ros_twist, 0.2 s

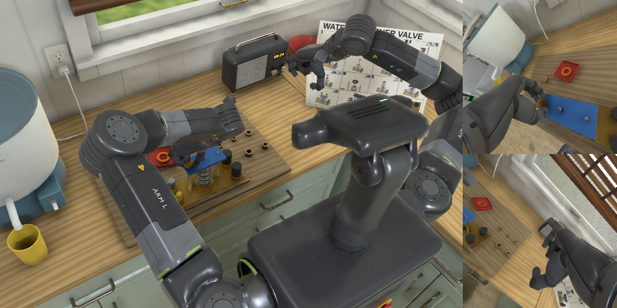R 458 -292 304, 0 1 -100, 98 21 0, 31, tips 16 15 107, 16 78 108, 6 44 74, -10 40 66, -21 39 60. L 466 56 150, -2 1 -100, -71 -71 1, 19, tips 16 -30 124, 24 -64 125, 6 -64 125, -10 -40 59, -21 -40 54. Base. Camera -178 337 994, 55 -36 -75, -50 -87 5

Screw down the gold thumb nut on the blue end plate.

right_twist: {linear: {x: 0.000, y: 0.002, z: 0.000}, angular: {x: 0.00, y: 0.00, z: 0.00}}
right_gripper: {position: 0.031}
right_thumb: {thumb_x: 0.000, thumb_y: 0.000, thumb_z: 0.000}
right_index: {index_x: 0.000, index_y: 0.000, index_z: 0.000}
right_middle: {middle_x: 0.000, middle_y: 0.000, middle_z: 0.000}
right_ring: {ring_x: 0.000, ring_y: 0.000, ring_z: 0.000}
right_little: {little_x: 0.000, little_y: 0.000, little_z: 0.000}
left_twist: {linear: {x: 0.001, y: 0.002, z: 0.000}, angular: {x: -0.07, y: 0.03, z: -2.10}}
left_gripper: {position: 0.004}
left_thumb: {thumb_x: 0.000, thumb_y: 0.000, thumb_z: 0.000}
left_index: {index_x: 0.000, index_y: 0.000, index_z: 0.000}
left_middle: {middle_x: 0.000, middle_y: 0.000, middle_z: 0.000}
left_ring: {ring_x: 0.000, ring_y: -0.004, ring_z: -0.008}
left_little: {little_x: -0.001, little_y: -0.004, little_z: -0.006}
cmd_vel: {linear: {x: 0.000, y: 0.000}, angular: {z: 0.00}}
